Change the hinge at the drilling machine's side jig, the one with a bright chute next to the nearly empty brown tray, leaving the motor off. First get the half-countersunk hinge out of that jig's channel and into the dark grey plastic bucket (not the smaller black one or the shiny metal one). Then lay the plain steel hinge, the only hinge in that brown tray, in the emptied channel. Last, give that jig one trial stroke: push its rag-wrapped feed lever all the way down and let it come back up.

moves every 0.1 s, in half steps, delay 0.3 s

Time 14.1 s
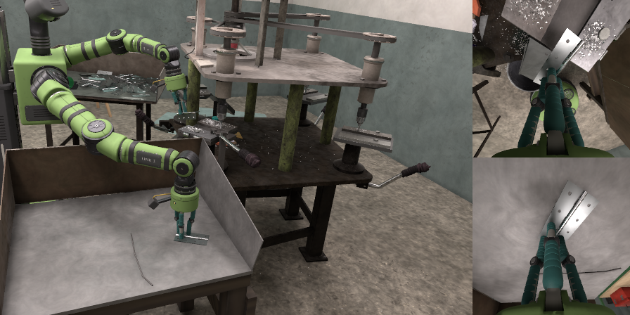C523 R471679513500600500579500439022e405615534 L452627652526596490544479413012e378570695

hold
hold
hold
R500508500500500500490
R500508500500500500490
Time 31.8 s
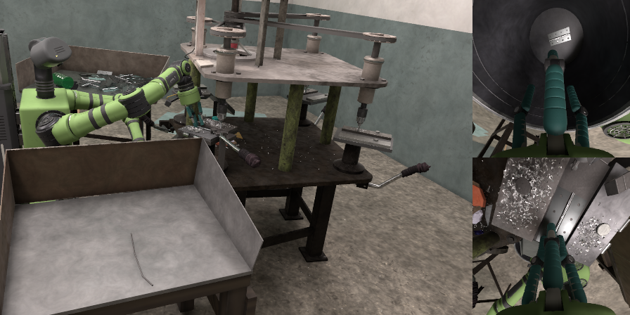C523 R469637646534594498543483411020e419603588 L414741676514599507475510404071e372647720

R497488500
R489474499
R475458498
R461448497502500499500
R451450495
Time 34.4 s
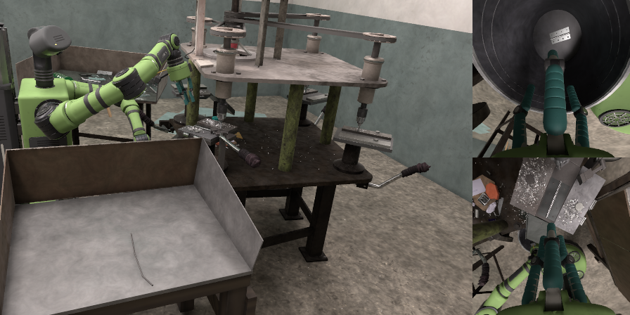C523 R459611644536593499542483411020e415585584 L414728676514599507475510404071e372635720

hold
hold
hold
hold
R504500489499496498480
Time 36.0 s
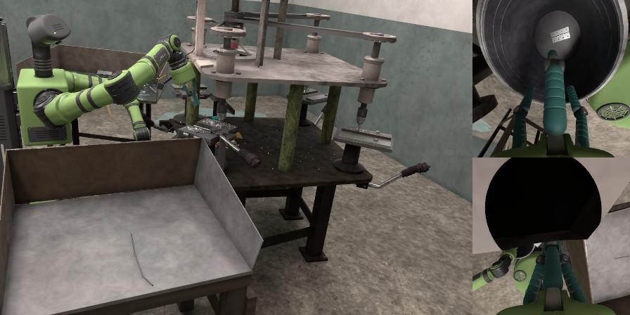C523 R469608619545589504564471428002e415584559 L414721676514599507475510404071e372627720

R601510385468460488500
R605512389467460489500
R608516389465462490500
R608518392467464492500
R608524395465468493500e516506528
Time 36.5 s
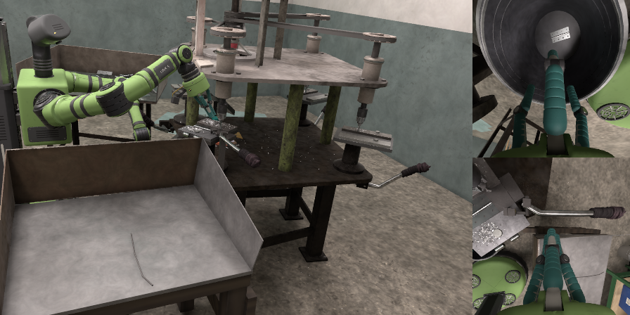C523 R486611596551586503577455455002e413590548 L414721676514599507475510404071e372627720

R603528402466470495500
R589536413471476496500
R574542429476480497500
R551550449483486496500
R534556469489492496500
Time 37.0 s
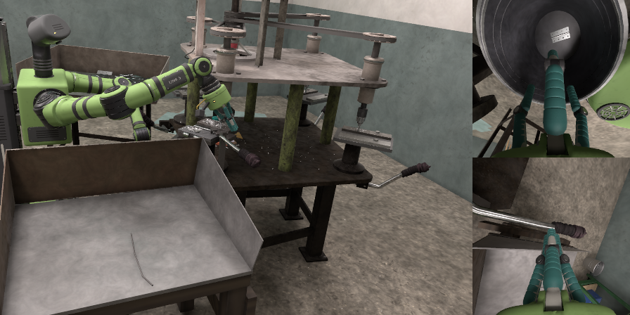C523 R506615575555584497582445484002e415592551 L414721676514599507475510404071e372627720

R518558484
R508558494497498500500
R503558497
R500562500
R500574500
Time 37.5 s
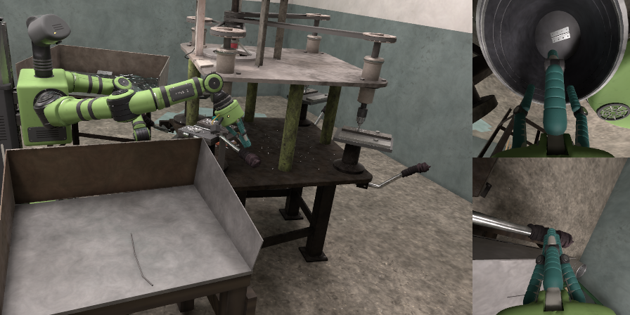C523 R516624565557582493582443499002e418596555 L414721676514599507475510404071e372627720

R498574504
R497574505
R498570507e497520487
R498562507
R498554507
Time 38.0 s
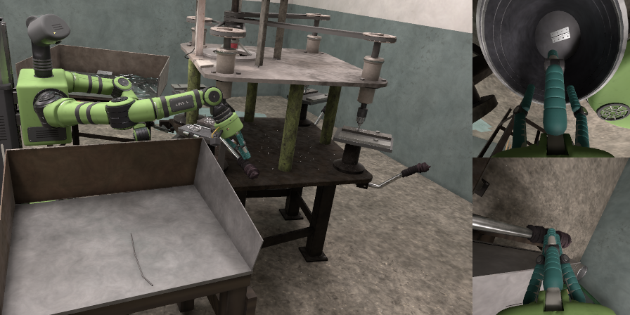C523 R517634565557582493582442499002e418602551 L414721676514599507475510404071e372627720

R497544505
R498536504
R500528503
R498522501
R500520500
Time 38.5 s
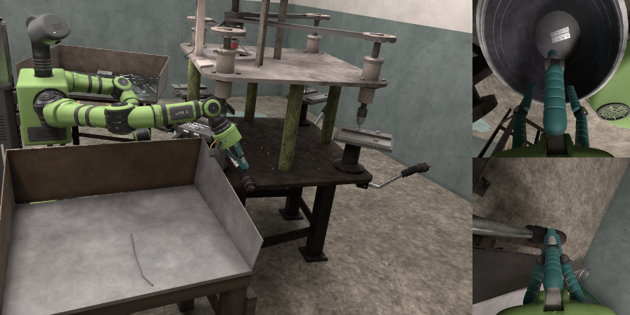C523 R516644566557582493582442499002e417605549 L414721676514599507475510404071e372627720

hold
R500518500
hold
hold
R500512500
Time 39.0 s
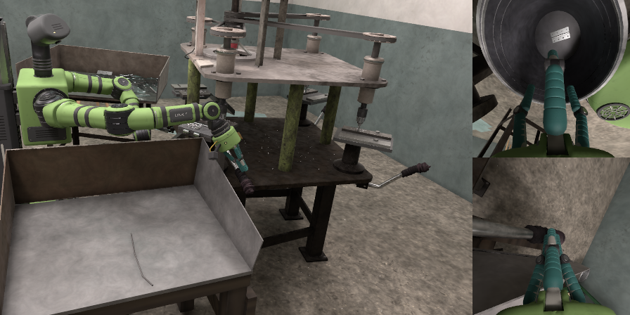C523 R516646566558581493581442500002e417606548 L414721676514599507475510404071e372627720

R500506497
R502492496
R503476492
R505458490
R503446492
R502442493
R502440496
R500440497
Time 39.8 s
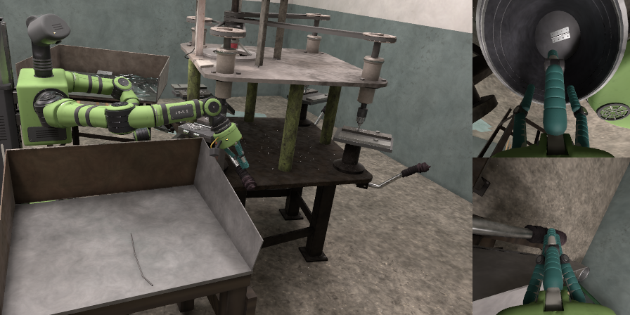C523 R516641565557582493582443499002e417604549 L414721676514599507475510404071e372627720

R500442500
R500444503
R498442504500500500540
R495436504500500500540
R490428503501500502540
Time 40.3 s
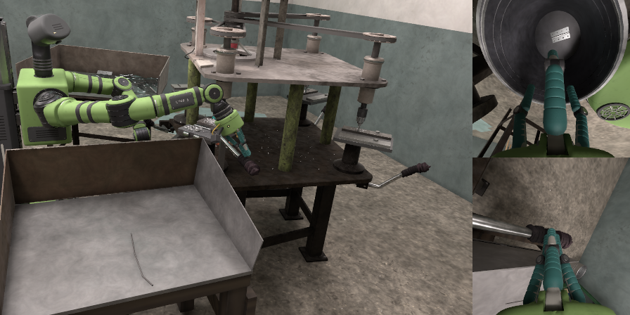C523 R517630564557582492582443500002e418600552 L414721676514599507475510404071e372627720

R477418504501500502540
R466406506500500500540e486454502
R457406505500500500540e479452491
R454414505500500500522
R460434503
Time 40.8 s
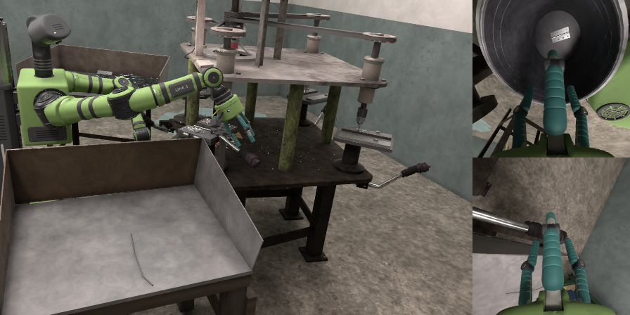C523 R515616565557582493582443499067e418594556 L414721676514599507475510404071e372627720

R469452500
R482472500
R490486501
hold
hold
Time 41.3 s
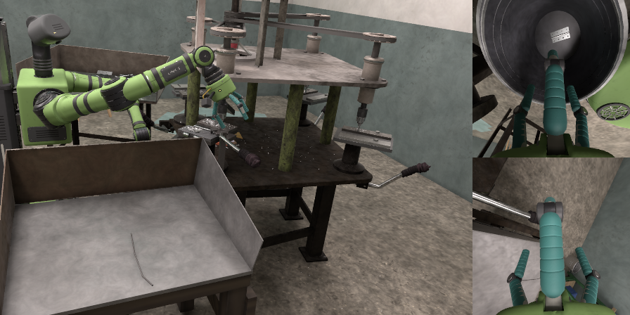C523 R507602566557582493582443499101e414587554 L414721676514599507475510404071e372627720

hold
hold
hold
hold
hold
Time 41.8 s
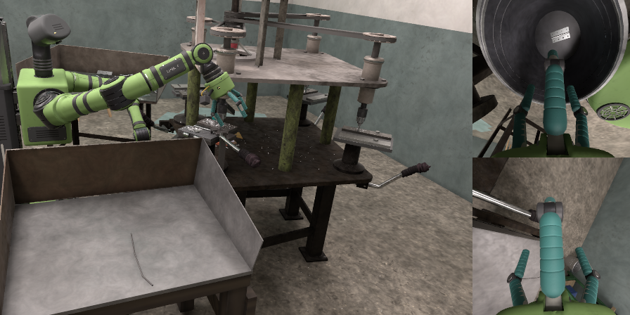C523 R507601566557582493582443499101e414586553 L414721676514599507475510404071e372627720

hold
hold
hold
hold
hold
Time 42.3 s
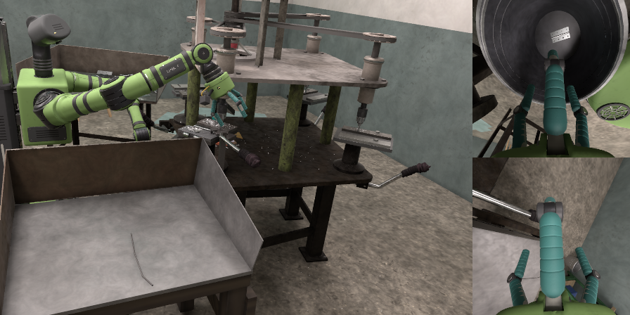C523 R507601566557582493582443499101e414586553 L414721676514599507475510404071e372627720

done
